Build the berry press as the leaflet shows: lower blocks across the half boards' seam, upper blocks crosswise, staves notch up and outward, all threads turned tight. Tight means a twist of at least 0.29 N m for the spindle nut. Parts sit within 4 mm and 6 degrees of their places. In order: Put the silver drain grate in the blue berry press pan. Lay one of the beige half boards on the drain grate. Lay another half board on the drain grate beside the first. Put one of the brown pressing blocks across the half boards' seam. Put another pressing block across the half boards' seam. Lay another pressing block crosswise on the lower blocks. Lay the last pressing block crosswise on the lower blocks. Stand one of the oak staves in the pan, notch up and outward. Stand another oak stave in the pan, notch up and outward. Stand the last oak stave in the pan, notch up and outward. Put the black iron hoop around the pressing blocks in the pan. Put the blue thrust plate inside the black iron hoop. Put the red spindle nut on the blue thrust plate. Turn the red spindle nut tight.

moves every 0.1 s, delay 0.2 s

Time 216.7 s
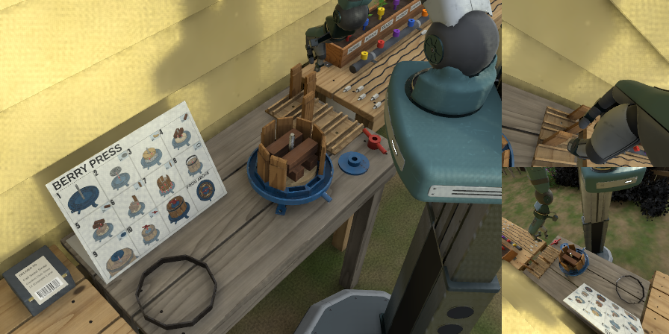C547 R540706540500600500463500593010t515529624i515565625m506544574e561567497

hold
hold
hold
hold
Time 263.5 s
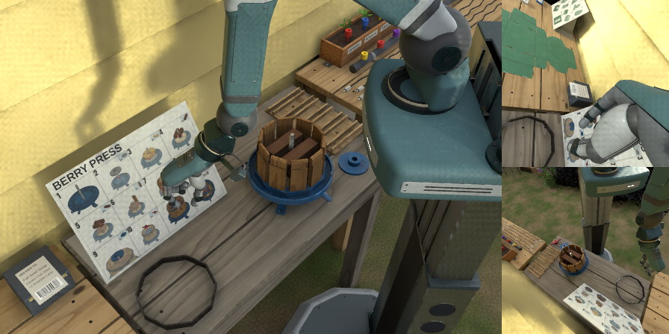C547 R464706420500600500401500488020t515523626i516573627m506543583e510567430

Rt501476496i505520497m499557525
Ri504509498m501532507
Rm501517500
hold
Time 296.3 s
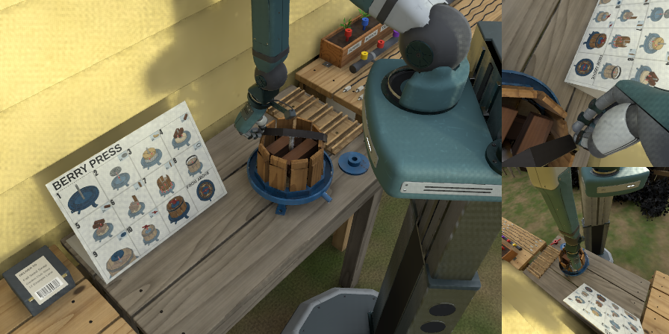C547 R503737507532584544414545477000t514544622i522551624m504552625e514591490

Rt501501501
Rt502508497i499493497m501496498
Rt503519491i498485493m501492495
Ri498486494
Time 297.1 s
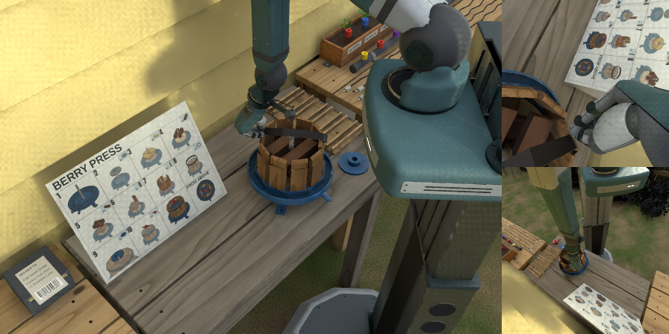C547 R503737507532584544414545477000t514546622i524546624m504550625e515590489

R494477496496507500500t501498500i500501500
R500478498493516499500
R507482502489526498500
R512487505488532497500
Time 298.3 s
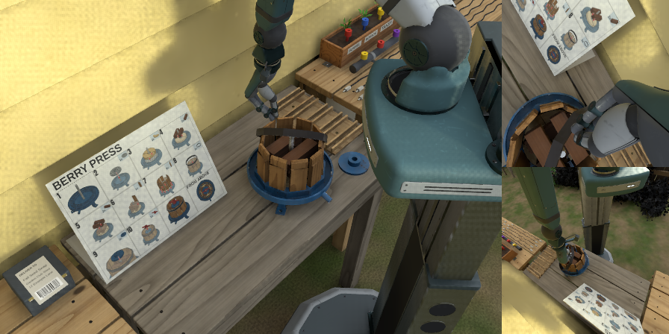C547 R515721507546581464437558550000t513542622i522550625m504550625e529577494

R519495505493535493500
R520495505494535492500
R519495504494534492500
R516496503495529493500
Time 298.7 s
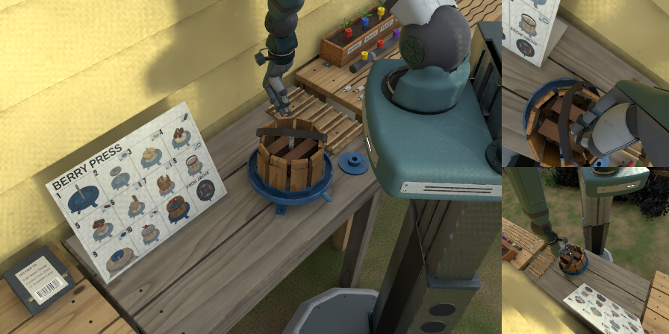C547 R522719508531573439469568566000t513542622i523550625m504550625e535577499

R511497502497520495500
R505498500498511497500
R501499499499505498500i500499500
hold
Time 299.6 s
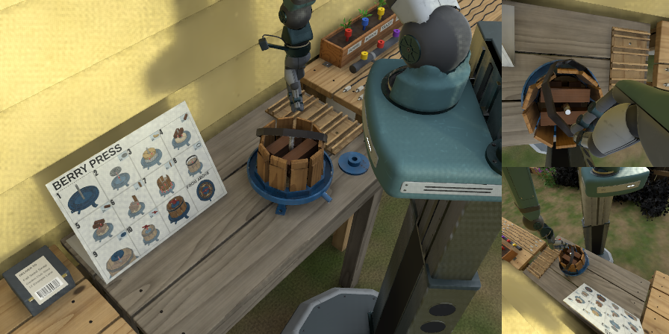C547 R527717509511567426503574567000t514542622i523550625m504550625e540577502

R498500498
hold
hold
R500500500
hold
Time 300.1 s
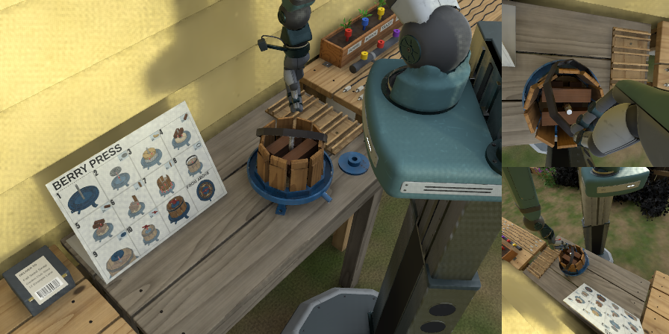C547 R527717508511567426503574567000t514542622i523550625m504550625e539577501

Rt501500500i499500500m500499499
Rt501492503i501510503m501495495
Rt499472505i500529504m502488479
Rt498461503i496546500m502490461
Rt500458498i493542496m501499460
Rt502471496i495523496
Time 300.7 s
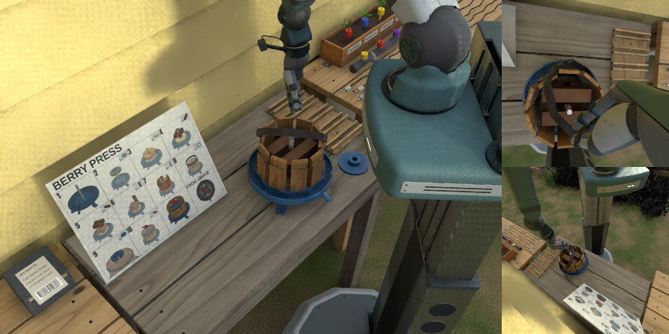C547 R527717508511567426503574567014t513525627i523569629m505540610e539577501

Rt502483496i496512496
Rm500502497
Rm500502497
hold
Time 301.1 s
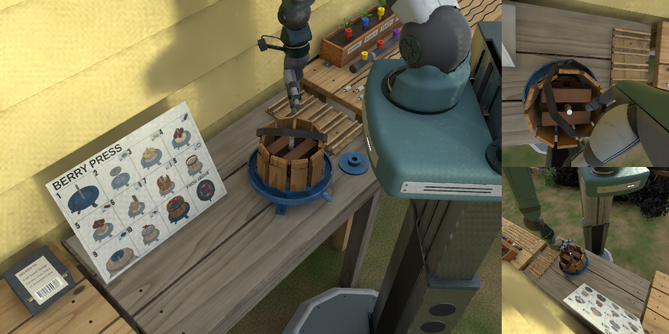C547 R527717508511567426503574567070t515489623i516604624m506542577e539577501

Rt500508502i499493502
R501501501t500517502i499482502
R502501502i500484501
R502502501t500511500i500490500
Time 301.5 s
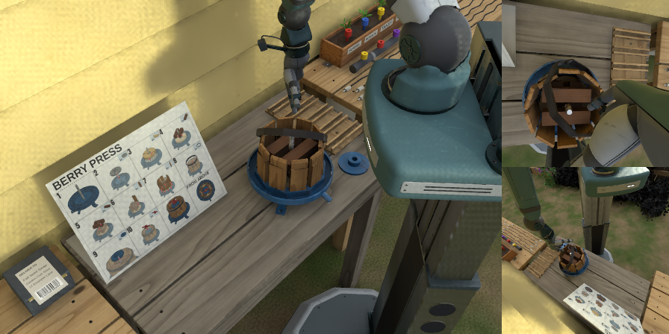C547 R527717509511567426503574567054t515499625i515592626m506544574e539577502

R501502500t500508499i500490499
R500503500t500510500i500489500
R500504500t500511500i500488500
R500505499t500511500i500488500
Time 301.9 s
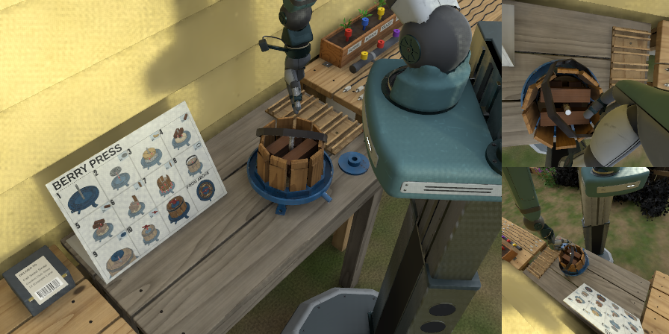C547 R527718509511567426502574567035t515512625i515579625m506544574e539578502

R500505499t500509500i500488500
R500506500t500509500i500489500
R500506500t500510500i500495500
R500507500t500502499i500497499
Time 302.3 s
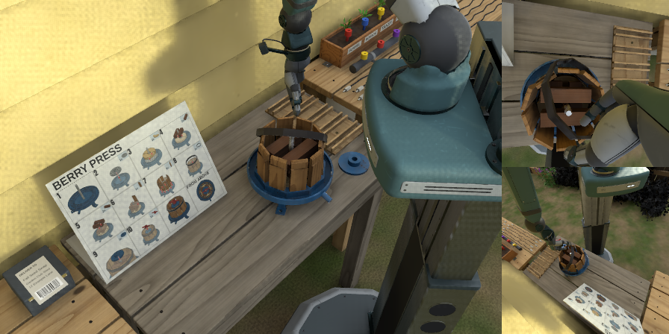C547 R528721509511567426502574567016t515523625i515565626m506544574e539580503

R500507500t501511497i502487496m500500498
R500507500t500502500i500498500m501500500
R500507500t501512498i501491498m500500499
R500507499t502520493i503484493m500500497
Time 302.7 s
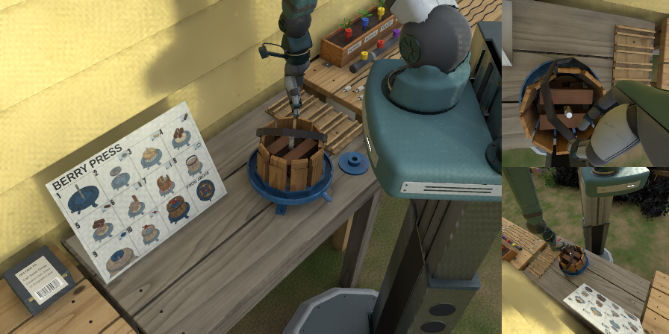C547 R528723509511567426503574567004t515531623i516557624m506544573e538582504

R500507499t500499500i500502500m500500501
R500506500t499492503i498511504m500500502
R500506500
R500505500
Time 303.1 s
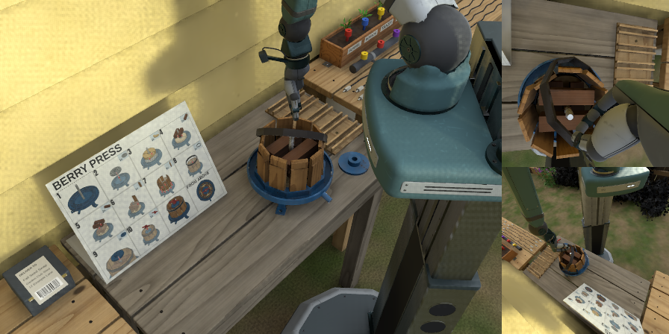C547 R528726509511567426502574567003t515533624i516560625m506544574e537585505

R500504500500499500500
R500503500
R500503499
hold
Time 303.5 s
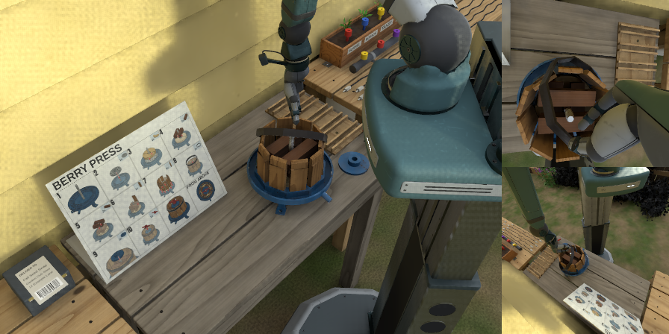C547 R528728509512566426502574567007t515531625i515562626m506544574e537587506

R500501500
R500501500
hold
hold
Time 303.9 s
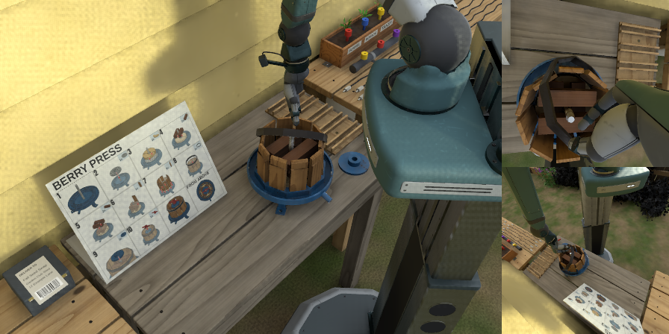C547 R528728508512567426502574567007t515531625i515562626m506544574e537587506

hold
R499502497
R499505494500499500500
R499508491500498500500
R499508490500498500500
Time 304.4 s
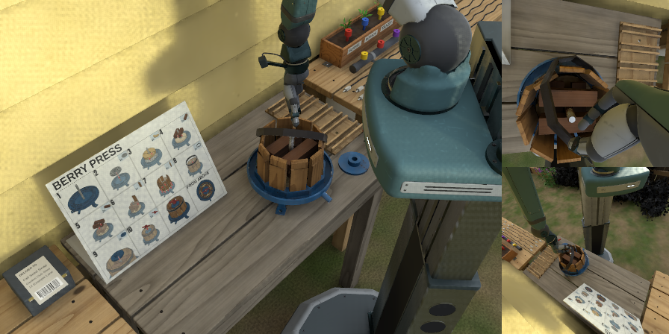C547 R527729507512567426501574567007t515531625i515562626m506544574e536588506

R499507492500498500500
R499506494
R499504496501499500500
R500502497
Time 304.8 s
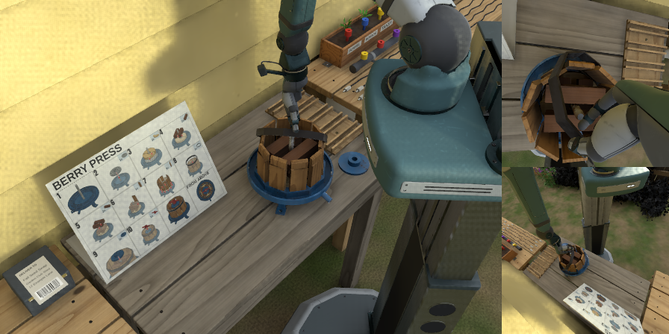C547 R527733504514567427500574567007t515531625i515562626m506544574e534590506

hold
R500500500500500500500
hold
R500500500
Rt500506500i501494500
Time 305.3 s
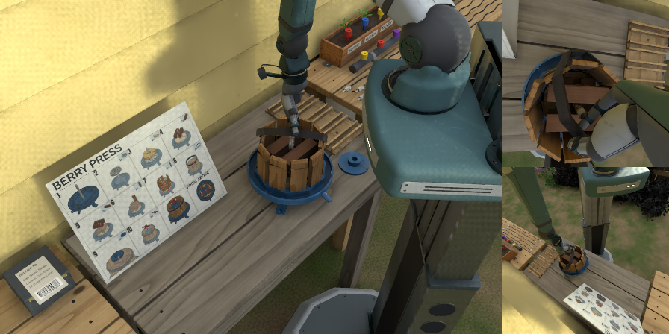C547 R527733503514567427499574568007t515531625i515562626m506544574e533590506

hold
Rt500506500i501493500
Rt500505500i501494500
Rt500505500i500494500
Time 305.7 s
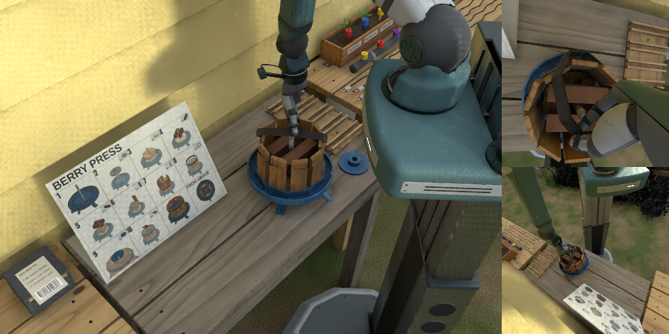C547 R527733503514567427499574568000t515537625i516556626m506544574e533590506

Rt500504498i500495498
Rt501510496i501490496m500500497
Rt502516493i503485493
Rm500500497
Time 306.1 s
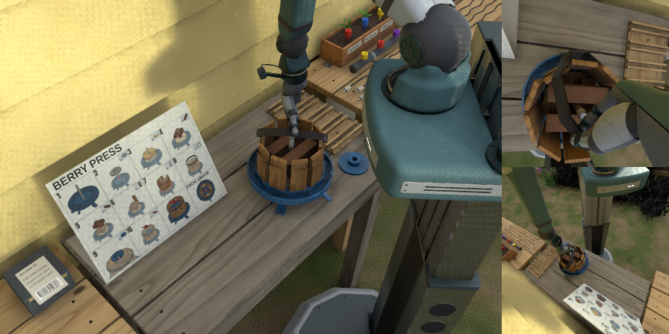C547 R527733503514567427499574568000t515538624i516553626m506544573e533590506

Ri503485494m500500497
R500498501m500500497
R499496501500499500500m500500497
R499493501499498500500
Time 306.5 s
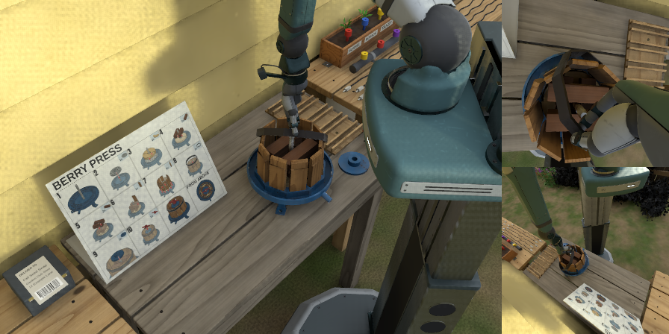C547 R527733503514567427499574568000t516540624i519553626m506544569e534590506

R499490500499498500500t500514495m500500497
R500486500499498500500
R500484500499497500500t500513496i500483493m500500497
R500482500499497500500
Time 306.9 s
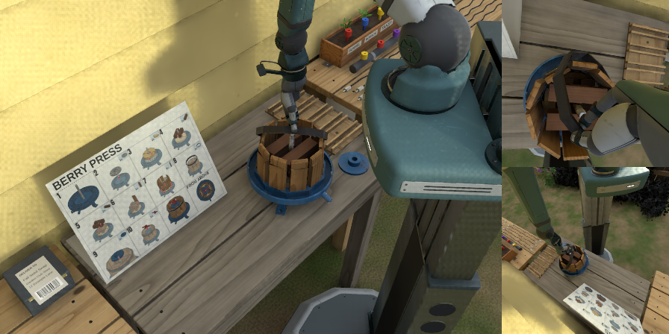C547 R526729503516566427497574567000t516541624i519554626m506544566e534587504

R500481500498497500500m500501498
R500481500498497500500
R500481500498496500500
R499480501498496500500
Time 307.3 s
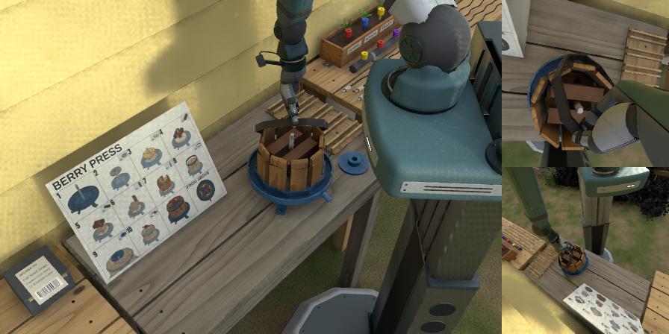C547 R526722504519565427495575565000t515541624i516554626m506545563e535581502

R500481501498497500500
R500483501499498500500
R500485500499498500500
R500487500499498500500
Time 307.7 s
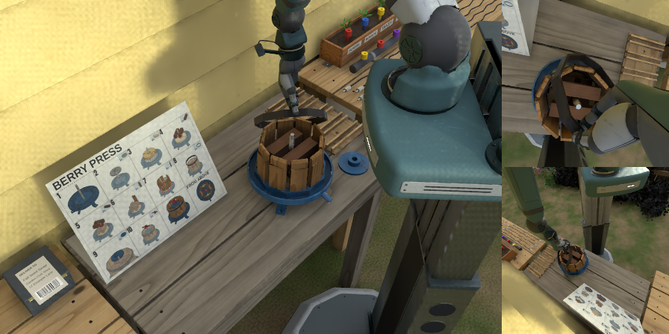C547 R526714504523564426491577564000t515541624i516554626m506545563e537576499

R500488500499498500500
R500491500499498500500
R500494500
hold
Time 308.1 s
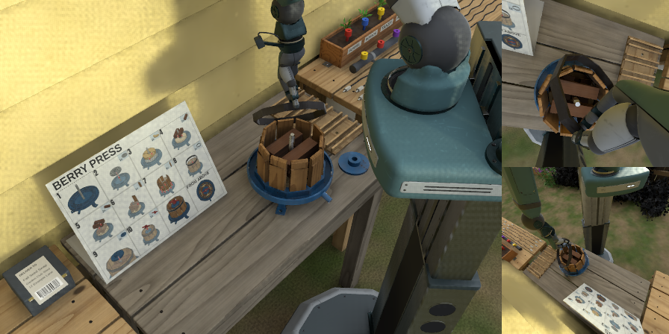C547 R526710504525563426490577562000t515541624i516554626m506545563e538573497

hold
hold
R501501498499500500500t502511496i503483493m500500499
R502503495t502510496i503484494
R503505492502501501500i503485494
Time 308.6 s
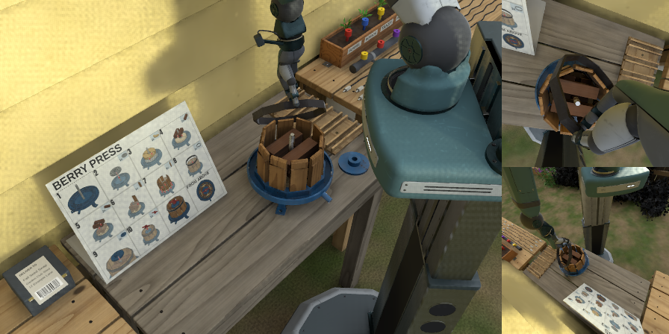C547 R526710503525562426490578562000t515541624i516554626m506545563e538572497

R503506490506502503500t502510496
R503508488509503505500
R504510485511504506500
R505512484512505507500t500510497i501487495
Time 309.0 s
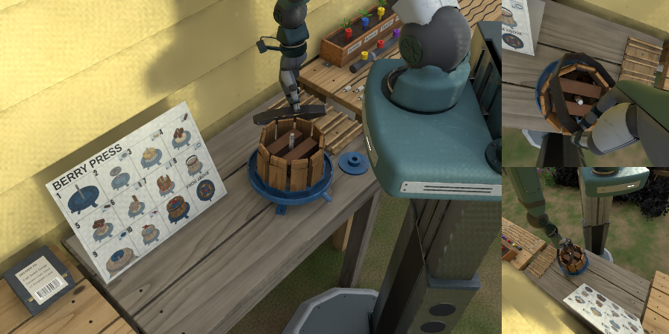C547 R527713499520570431488571569000t516540624i518554626m506545562e537571496

R505513485512505507500
R504515486512505508500
R504516486512505509500
R504515486511504509500
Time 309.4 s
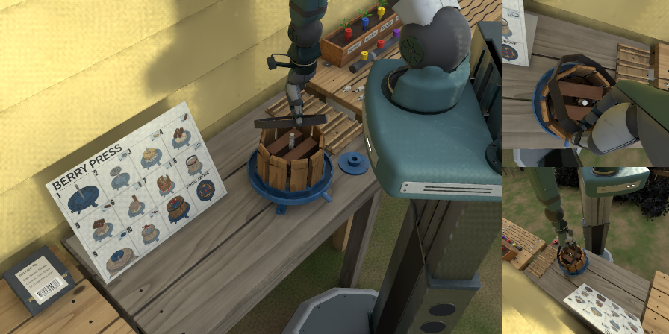C547 R528719494509581442487559580000t515540624i516554626m506545562e536572495

R504515487511504509500
R503514489510504508500
R502513491509503507500
R502511493507502506500
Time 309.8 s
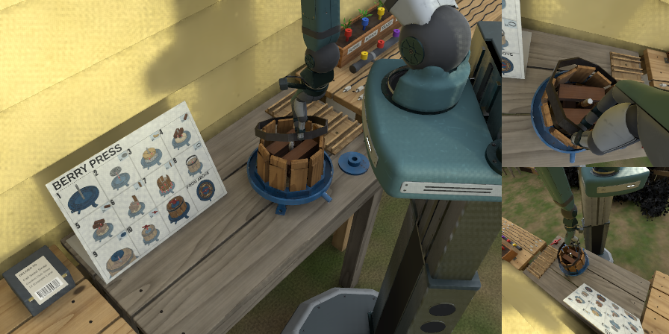C547 R529726490495589455485544589000t515540624i516554626m506545562e532579498

R502509494505502505500
R500505496504501504500
R500503497
hold
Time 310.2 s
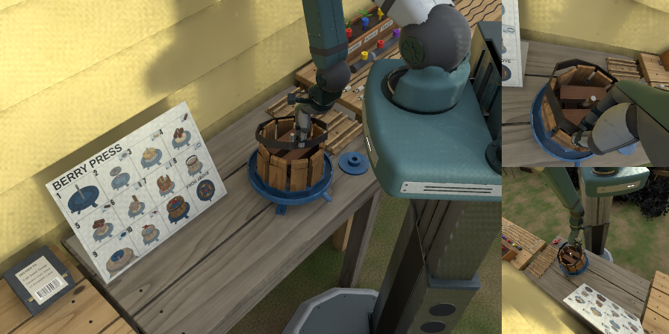C547 R529730488488592463485535592000t515540624i516554626m506545562e529587501

hold
hold
R500502499502501502500t501509496
R500505497503501503500t501509497i502488496
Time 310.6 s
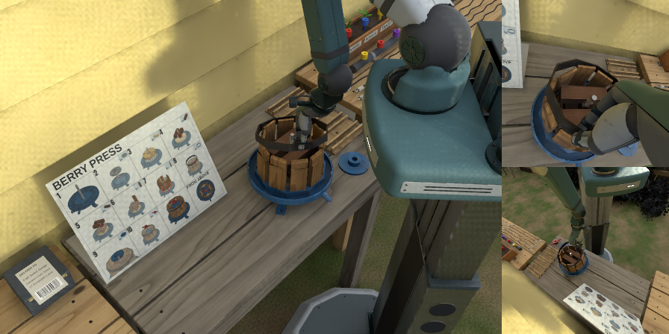C547 R529730487487592464484534593000t515540624i516554626m506545562e529588501

R501509495505501505500t501508497
R501511495506501506500i502489496
R502511495506502506500
R502510496506502506500
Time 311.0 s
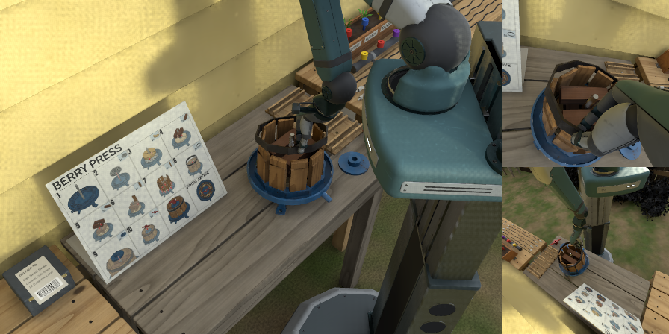C547 R530734486480594471484526595000t515539624i516553626m506545562e526597503

R501509496506501506500i502490496
R501508496505500505500
R501506497504500504500
R501505498503500503500
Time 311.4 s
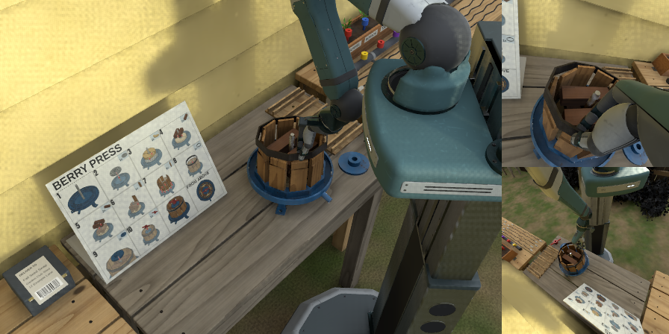C547 R530738485473594478484518597000t515538624i517553626m506545562e524609505

R500504499502500503500
R500504499502500502500
R500503499502500502500
hold
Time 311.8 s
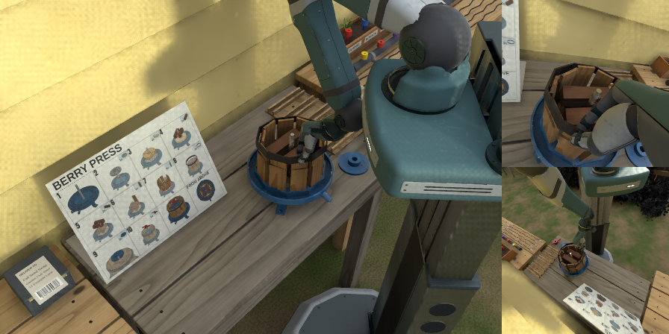C547 R530740484470594482483513598000t515538624i517553625m506545562e524614506

R500501499
hold
hold
R500499500
hold
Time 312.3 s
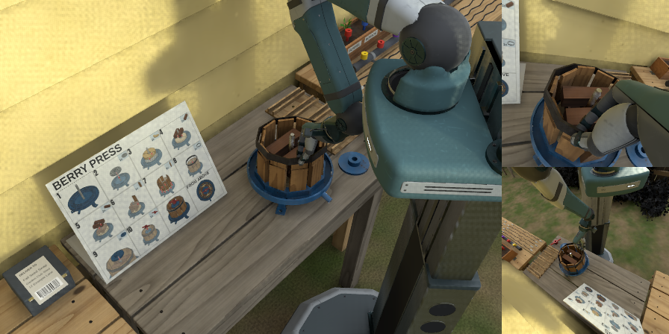C547 R530740484469594483484512598000t515538624i517552625m506545562e524616506

R500500500
hold
Rt501506498i501495498
R500501499t500501500i500499500
Rt500498500i500502500
R499498501t500496500i500504500
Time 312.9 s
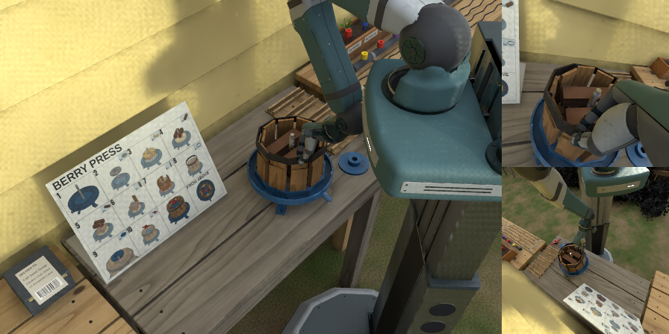C547 R530740484469594483484512598000t515537625i517553626m506545562e524616506

R499493503500501500500t500494500i499508500m500500502
R499486506t500496500
R499487506500501500500m500499507
R499493503i499502500m500497506
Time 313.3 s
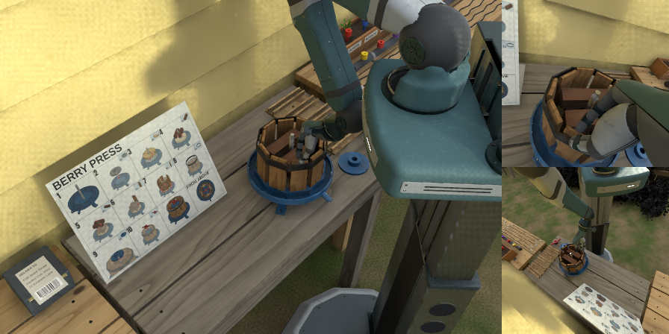C547 R530736486469594484485512598005t515532625i516560626m506545564e524612506

Rm500499506
Rm500500505
R500500500
Ri500501500m500501502
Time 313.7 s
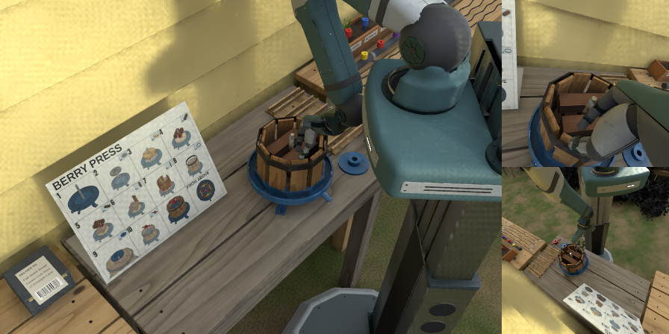C547 R530735486469594483485512598005t515532624i516561626m506543572e525610506

Rt500492501i500510502m499501505
Rt499477502i500524502m498509529
Rt500466500i503534500m497536547
Rt500466498i502531497m497559542
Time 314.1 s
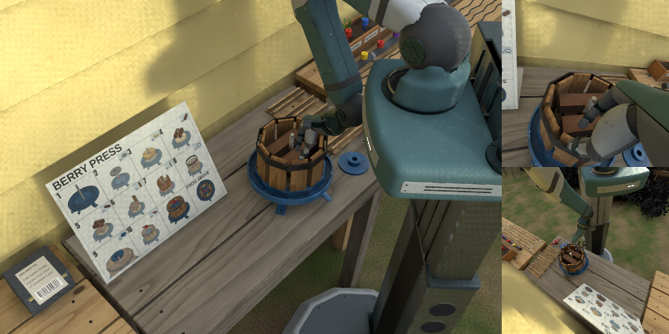C547 R530735486469594483485512598020t515523626i516573628m506544584e525610506

Rt501477496i505520496m500545521
Rm501525503
Rt500495499m501512499
hold
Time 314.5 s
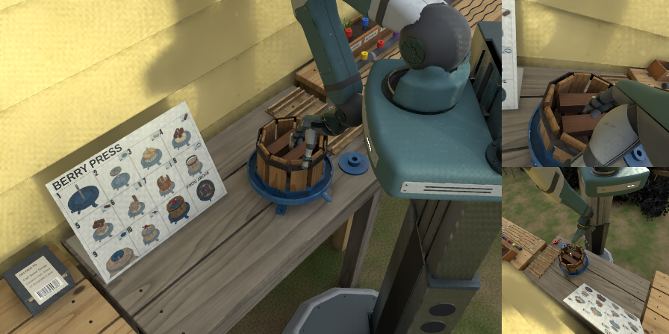C547 R530735486469594483485512598096t515490623i520604624m504599626e525610506

Ri500501500
hold
hold
R507500506501502499500t500509501i500485501m500490500
R516500514502505498500t500512501i500484501m500488500
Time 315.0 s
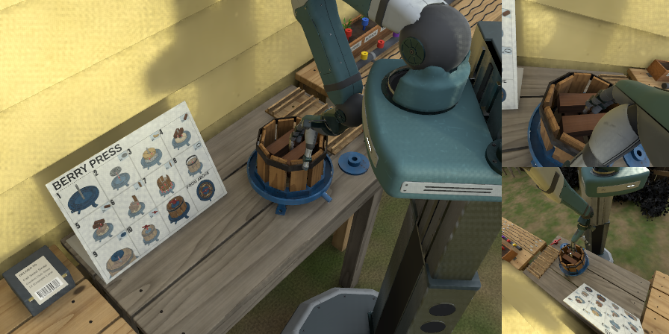C547 R530735486469594483485512598096t515488623i521606624m504606625e525610506

R530498525505509497500t500515501i500487500m500488500
R542498534507511495500t500513500i500495500m500488500
R550506537506511492500t500506500i500494500m500495500
R552517538505510490500t500505500m500495500
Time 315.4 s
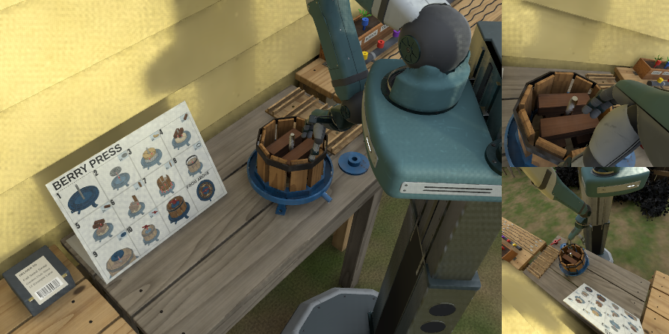C547 R541735496472596493496507600071t515504624i521589625m504591625e540610515

R547532536504507490500t500503500i500498500m500499500
R541545533503504490500t500511500i500495500m500496500
R536552530501501490500t500503500i500498500m500499500
R533554528500500490500t500498500i500501500m500498500
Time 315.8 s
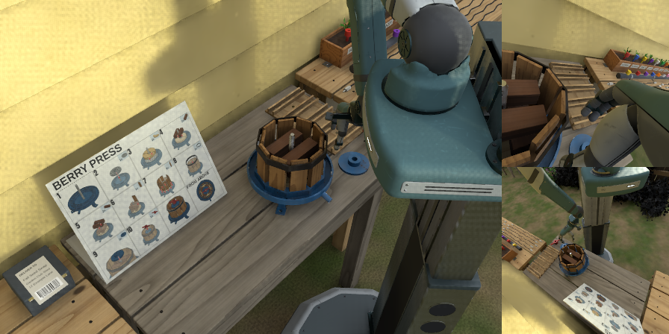C547 R562750513486599501507500600057t515513624i521583625m504586625e564618523

R529550526500499491500
R525544522500498492500
R519532517500498494500
R513521511500499496500
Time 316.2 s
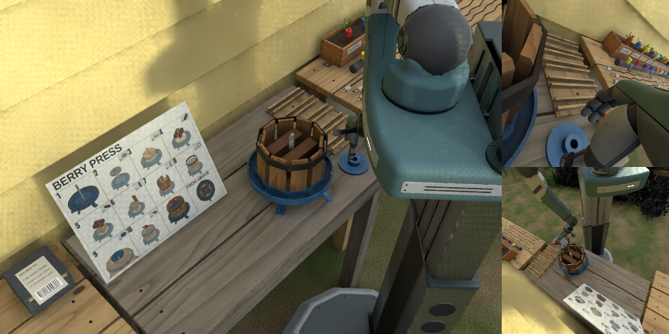C547 R572769522497600500506500600061t515509624i521585625m504585625e576633523

R507510505
hold
hold
R500500499
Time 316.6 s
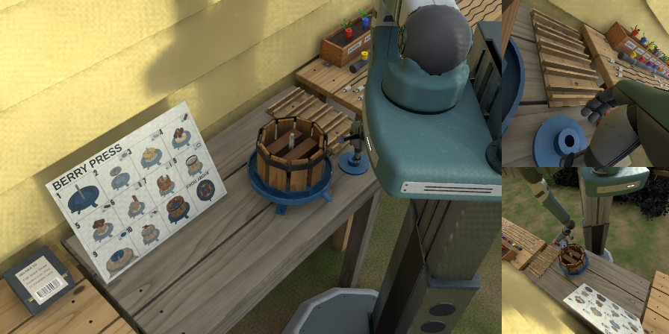C547 R576774525500600500505500600061t515509624i521585625m504585625e579637522

R500502500t500505500i500494500m500495500
R500509499
R500516499t500505500i500495500m500495500
R500520499t500504500i500495500m500495500
R500519500t500504500i500495500m500495500
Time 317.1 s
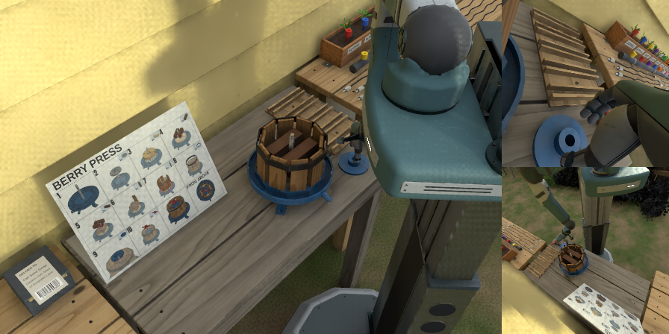C547 R576778525500600500505500600051t515513624i521579625m504580625e579641521

R500511500t500504500i500495500m500495500
Rt500504500i500495500m500495500
R500500500t500504500i500496500m500495500
Rt500504500i500496500m500495500
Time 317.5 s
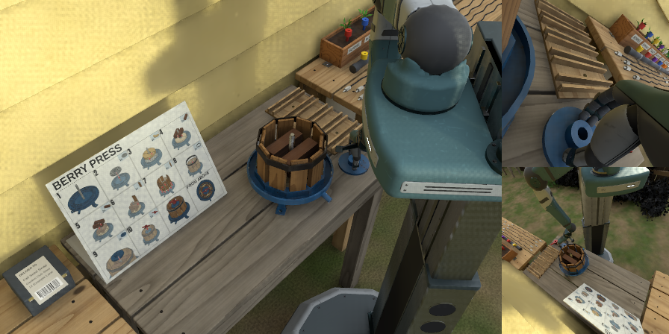C547 R576783525500600500505500600042t515517624i521574625m504575625e579645520

Rt500504500i500496500m500495500
Rt500505500i500496500m500495500
Rt500505500i501500500m500498500
Rt500506499i500497499m500498499
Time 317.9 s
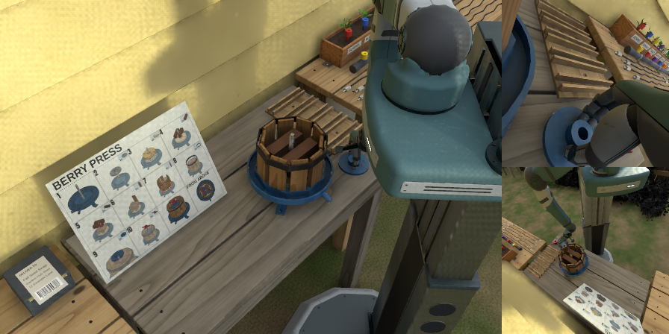C547 R576783525500600500505500600031t515523625i521569625m504569626e579645520

Rt501518495i500489497m500494498
Rt502528490i499482494m500490496
Rt502529490i499481494m500489496
Rt502527491
Rt501520494i499486496m501491497
hold
R500499500
R500492500
R500482500
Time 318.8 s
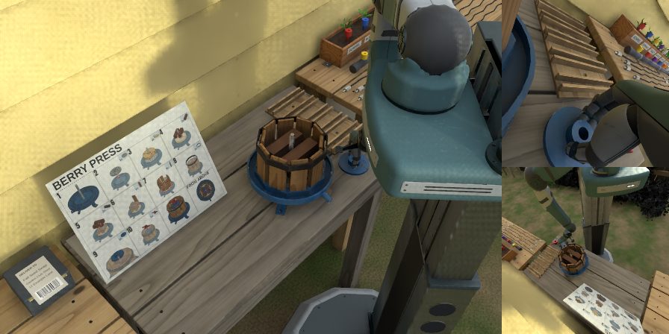C547 R576783525500600500505500600028t515524624i521567625m504568625e579645520

R497468500500499500500t502524493i499485496m500490497
R494454499500498500500t502527491i499483495m500489496
R489444497499497501500t503530490i499481494m500488496
R484440497499496501500
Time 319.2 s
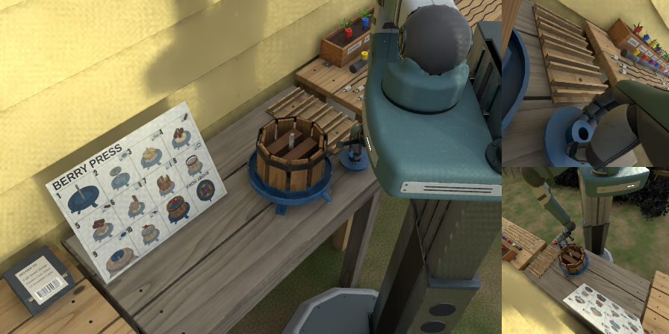C547 R575771525500600500503500600028t515524624i521567625m504568625e578634523

R481438496499495501500
R478439494499494501500
R472444492499491501500
R465452489500489500500
